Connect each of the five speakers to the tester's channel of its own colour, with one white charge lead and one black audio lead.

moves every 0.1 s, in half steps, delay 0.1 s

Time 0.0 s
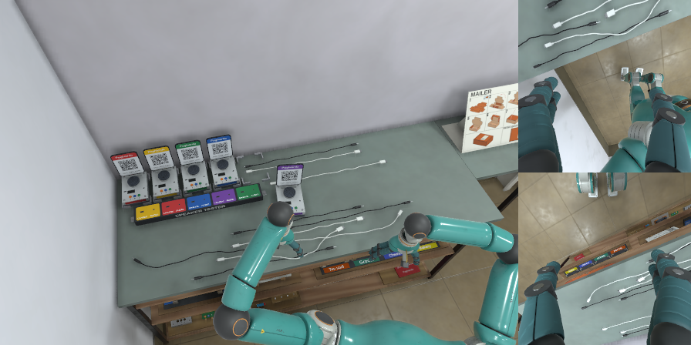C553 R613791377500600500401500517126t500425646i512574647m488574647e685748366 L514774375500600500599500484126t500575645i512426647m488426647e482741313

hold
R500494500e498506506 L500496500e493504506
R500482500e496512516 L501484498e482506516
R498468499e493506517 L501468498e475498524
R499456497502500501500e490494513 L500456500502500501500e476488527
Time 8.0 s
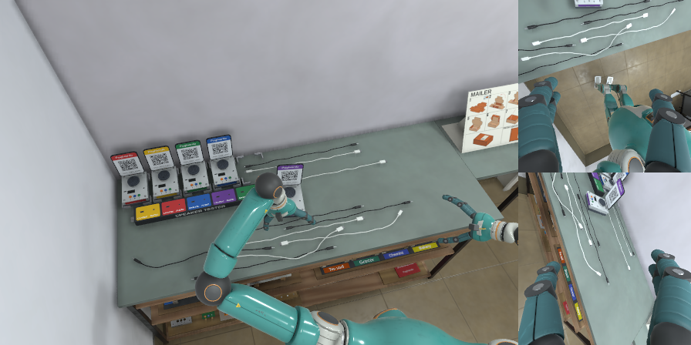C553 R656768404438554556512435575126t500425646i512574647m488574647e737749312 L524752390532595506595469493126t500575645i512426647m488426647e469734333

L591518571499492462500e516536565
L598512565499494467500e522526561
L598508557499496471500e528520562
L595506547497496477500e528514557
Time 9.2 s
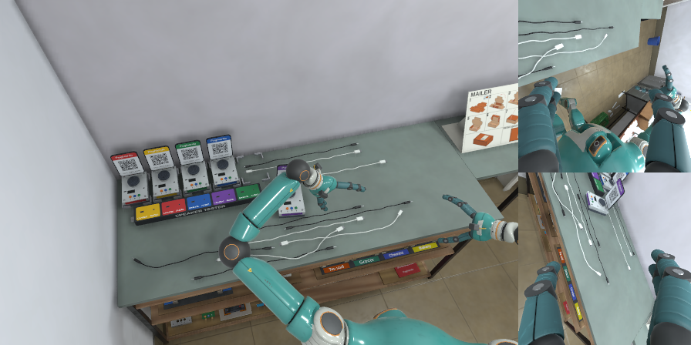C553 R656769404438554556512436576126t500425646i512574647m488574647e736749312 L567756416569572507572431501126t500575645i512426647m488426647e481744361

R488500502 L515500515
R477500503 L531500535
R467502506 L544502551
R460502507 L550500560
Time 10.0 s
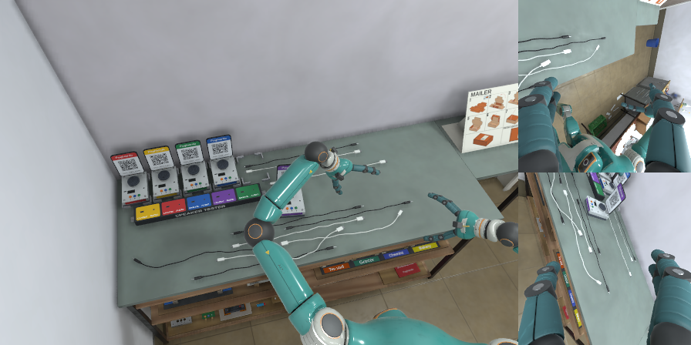C553 R642769406437554556512436576126t500425646i512574647m488574647e733751324 L584756435569572506572431501126t500575645i512426647m488426647e502746379

R488500502 L515500517
hold
hold
hold
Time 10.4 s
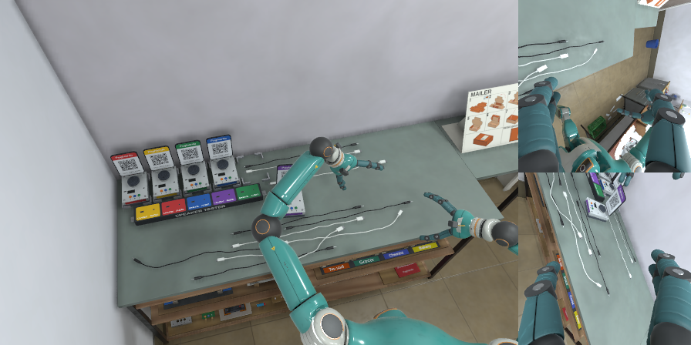C553 R641769406437554556512436576126t500425646i512574647m488574647e732752325 L586756437569572507572431501126t500575645i512426647m488426647e504746381

hold
B500502500
L500500500 B500504500
B499507500
B498510500
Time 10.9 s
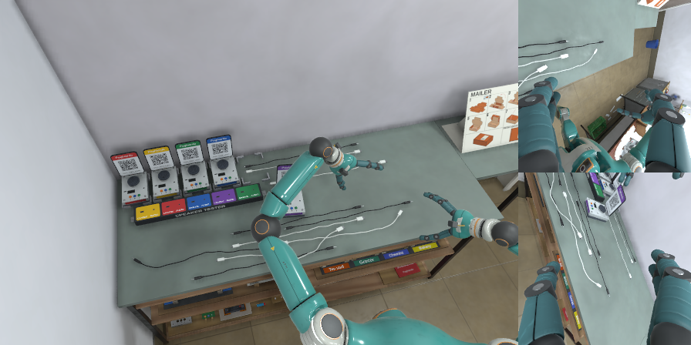C553 R640769406437554556512436576126t500425646i512574647m488574647e731752325 L585756438569572507572431501126t500575645i512426647m488426647e503746381

B498514500
B498516500
B498519500
B498522500
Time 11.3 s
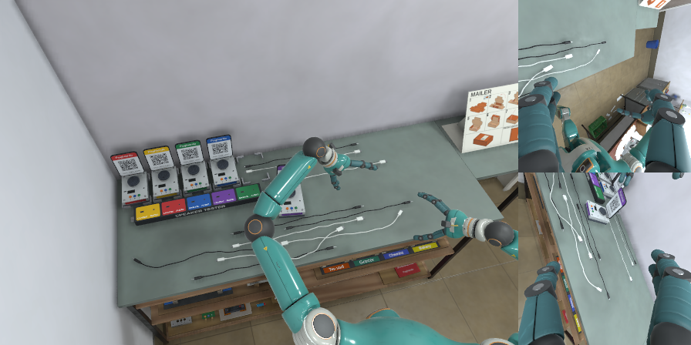C553 R634769406437554556512436576126t500425646i512574647m488574647e726752325 L580756438569572507572431501126t500575645i512426647m488426647e498746381

B498524500
B497526501
B496528501
B496530500
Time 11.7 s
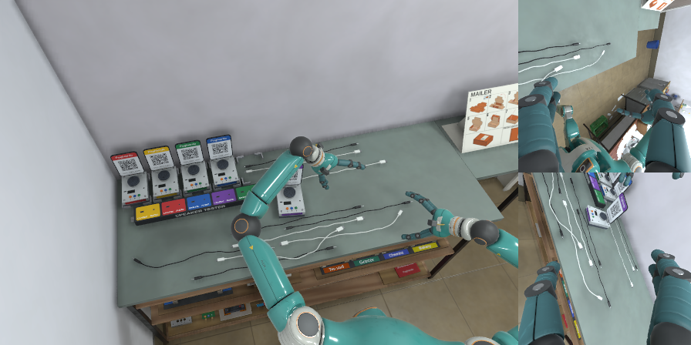C553 R622769407437554556512436576126t500425646i512574647m488574647e712752326 L567756438569572507572431501126t500575645i512426647m488426647e484746381

B497532500
B497534500
B496535500
B495537500
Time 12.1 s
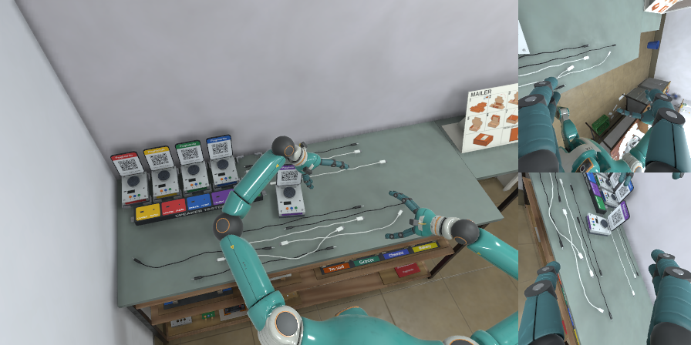C553 R608769408437554556512436576126t500425646i512574647m488574647e697752327 L553756439569572507572431501126t500575645i512426647m488426647e469746382

R499498497 B495538500
B496538501
B496538501
B496539500
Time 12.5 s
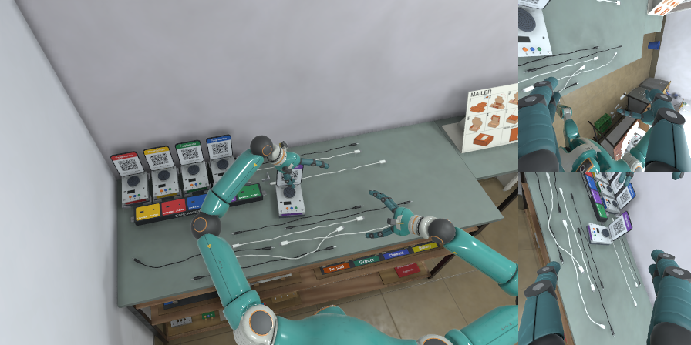C553 R593769408437554556512436576126t500425646i512574647m488574647e684752328 L538756439569572507572431501126t500575645i512426647m488426647e456746383

B495539500
B495538500
B496538500
B496538500
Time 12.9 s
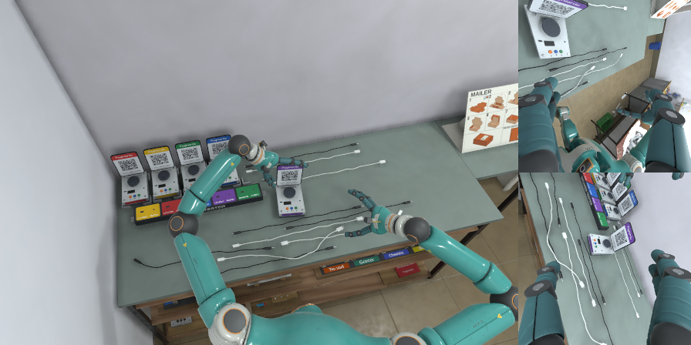C553 R575769409437554556512436576126t500425646i512574647m488574647e667752329 L520756440569572507572431501126t500575645i512426647m488426647e439746383

B496537501
B496536501
B496534500
B496533500
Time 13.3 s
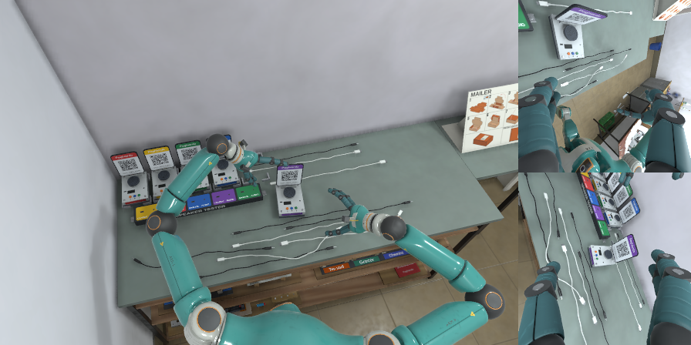C553 R558769410437554556512436576126t500425646i512574647m488574647e651752330 L504756441569572507572431501126t500575645i512426647m488426647e422746384

B496531500
B497529500
B497527500
B497525500
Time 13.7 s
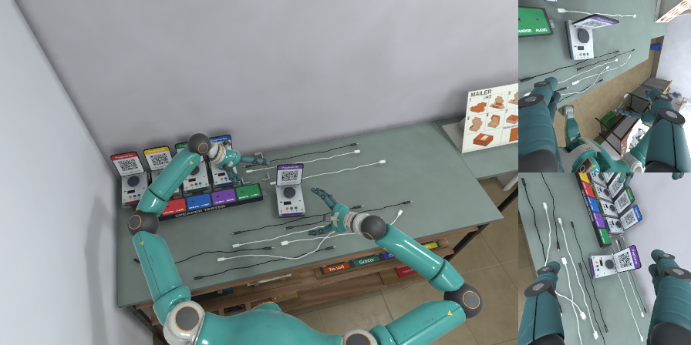C553 R545769411437554556512436576126t500425646i512574647m488574647e637752330 L490756442569572507572431501126t500575645i512426647m488426647e408746384

B497523500
B498520500
B498517501
B498514501
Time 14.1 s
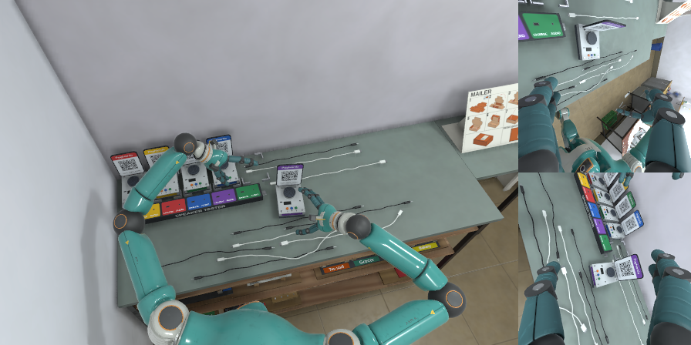C553 R534769411437554556512436576126t500425646i512574647m488574647e626752331 L479756442569572507572431501126t500575645i512426647m488426647e398746385

B499512500
B499509500
B499505500
hold
